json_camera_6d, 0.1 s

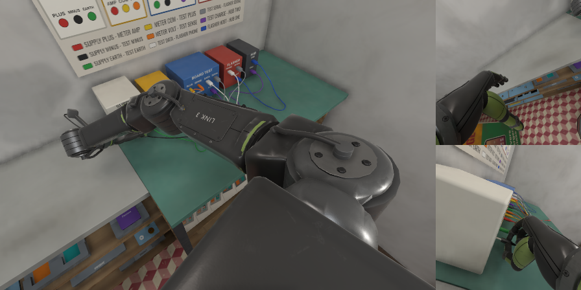R -275 -53 727, 8 16 98, 77 -64 4, 0, tips 17 36 106, 19 55 108, 6 46 63, -10 43 55, -22 42 51. L -447 295 164, 0 62 78, 77 50 -40, 96, tips 15 12 123, 21 -106 124, 4 -106 125, -13 -107 122, -28 -104 102. Base. Head -50 51. Camera 571, 0 -62 -78
{"right": {"position": [-0.275, -0.053, 0.727], "rotation": [-0.638, -0.750, 0.177, 0.766, -0.642, 0.040], "gripper": 0.000, "thumb": [0.017, 0.036, 0.106], "index": [0.019, 0.055, 0.108], "middle": [0.006, 0.046, 0.063], "ring": [-0.010, 0.043, 0.055], "little": [-0.022, 0.042, 0.051]}, "left": {"position": [-0.447, 0.295, 0.164], "rotation": [0.639, -0.603, 0.478, 0.770, 0.498, -0.399], "gripper": 0.096, "thumb": [0.015, 0.012, 0.123], "index": [0.021, -0.106, 0.124], "middle": [0.004, -0.106, 0.125], "ring": [-0.013, -0.107, 0.122], "little": [-0.028, -0.104, 0.102]}, "base": [0.000, 0.000, 0.000], "head": [-0.879, 0.898]}

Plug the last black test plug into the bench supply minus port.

{"right": {"position": [-0.274, -0.054, 0.726], "rotation": [-0.636, -0.751, 0.175, 0.767, -0.640, 0.038], "gripper": 0.000, "thumb": [0.022, 0.052, 0.096], "index": [0.022, 0.040, 0.097], "middle": [0.006, 0.045, 0.063], "ring": [-0.011, 0.043, 0.056], "little": [-0.022, 0.042, 0.051]}, "left": {"position": [-0.447, 0.295, 0.164], "rotation": [0.639, -0.603, 0.478, 0.770, 0.499, -0.399], "gripper": 0.096, "thumb": [0.015, 0.012, 0.123], "index": [0.021, -0.106, 0.124], "middle": [0.004, -0.106, 0.125], "ring": [-0.013, -0.107, 0.122], "little": [-0.028, -0.104, 0.102]}, "base": [0.000, 0.000, 0.000], "head": [-0.878, 0.898]}
